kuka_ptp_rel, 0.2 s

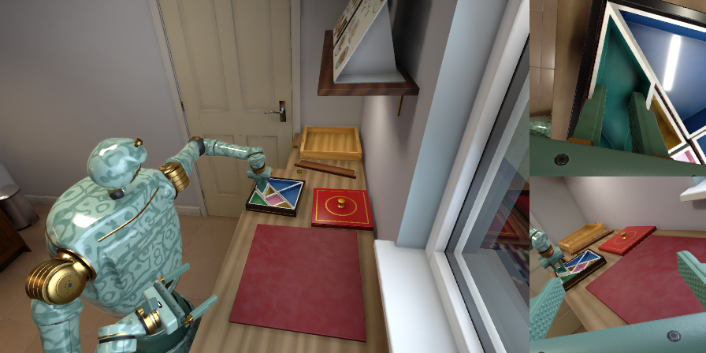R joints 22 31 0 144 -116 71 -23, 398 -102 259, 40 91 -7, 89 -41 -20, 110. L joints 114 113 -110 113 -146 107 63, 273 616 48, -2 25 -97, 100 9 0, 23. Torso joints 286. Base. Camera 778 -472 903, -34 76 -56, 93 36 -7

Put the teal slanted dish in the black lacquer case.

R: PTP_REL {A1 -0.05, A2 0.01, A3 0.06, A4 0.05, A5 0.03, A6 0.00, A7 0.00}
L: PTP_REL {A1 0.18, A2 -0.10, A3 -2.13, A4 -0.38, A5 0.37, A6 -2.46, A7 1.64}
L: GRIP(26.5)
